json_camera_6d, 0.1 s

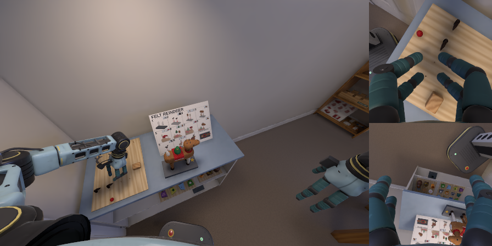R 412 203 386, -1 68 73, -80 43 -41, 112, tips 19 -66 131, 19 66 131, -19 66 131, -19 -66 131. L -364 273 654, -30 86 40, -79 -46 39, 21, tips 19 19 131, 19 -19 131, -19 -18 131, -19 19 131. Base. Camera 798, 0 -68 -73
{"right": {"position": [0.412, 0.203, 0.386], "rotation": [0.597, 0.592, -0.542, -0.802, 0.434, -0.410], "gripper": 0.112, "thumb": [0.019, -0.066, 0.131], "index": [0.019, 0.066, 0.131], "middle": [-0.019, 0.066, 0.131], "ring": [-0.019, -0.066, 0.131]}, "left": {"position": [-0.364, 0.273, 0.654], "rotation": [-0.525, 0.198, -0.828, -0.795, -0.462, 0.394], "gripper": 0.021, "thumb": [0.019, 0.019, 0.131], "index": [0.019, -0.019, 0.131], "middle": [-0.019, -0.018, 0.131], "ring": [-0.019, 0.019, 0.131]}, "base": [0.000, 0.000, 0.000]}

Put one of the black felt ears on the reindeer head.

{"right": {"position": [0.412, 0.203, 0.386], "rotation": [0.597, 0.591, -0.542, -0.802, 0.434, -0.410], "gripper": 0.112, "thumb": [0.019, -0.066, 0.131], "index": [0.019, 0.066, 0.131], "middle": [-0.019, 0.066, 0.131], "ring": [-0.019, -0.066, 0.131]}, "left": {"position": [-0.425, 0.306, 0.662], "rotation": [-0.727, -0.067, -0.684, -0.485, -0.654, 0.580], "gripper": 0.022, "thumb": [0.019, 0.019, 0.132], "index": [0.019, -0.019, 0.131], "middle": [-0.019, -0.019, 0.131], "ring": [-0.019, 0.019, 0.131]}, "base": [0.000, 0.000, 0.000]}
